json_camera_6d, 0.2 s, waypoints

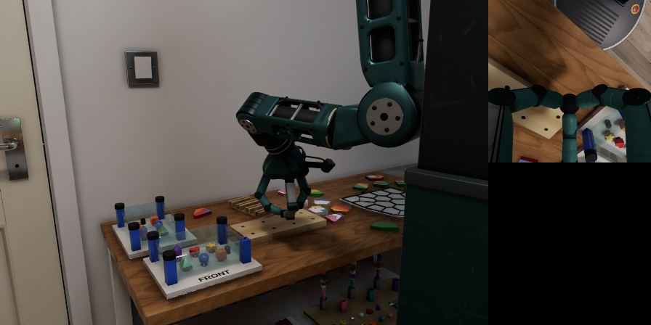R 91 118 829, 4 97 23, -80 17 -57, 18, tips 0 -18 135, 15 9 135, -15 9 135. Base. Camera 381, -3 -98 -22
{"arm": {"position": [0.091, 0.118, 0.829], "rotation": [0.597, 0.161, -0.786, -0.801, 0.167, -0.575], "gripper": 0.018, "thumb": [0.000, -0.018, 0.135], "index": [0.015, 0.009, 0.135], "middle": [-0.015, 0.009, 0.135]}, "base": [0.000, 0.000, 0.000]}

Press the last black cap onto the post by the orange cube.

{"arm": {"position": [0.011, 0.123, 0.769], "rotation": [0.839, 0.096, -0.536, -0.544, 0.200, -0.815], "gripper": 0.004, "thumb": [0.000, -0.010, 0.130], "index": [0.004, 0.003, 0.127], "middle": [-0.004, 0.003, 0.127]}, "base": [0.001, 0.000, 0.000]}
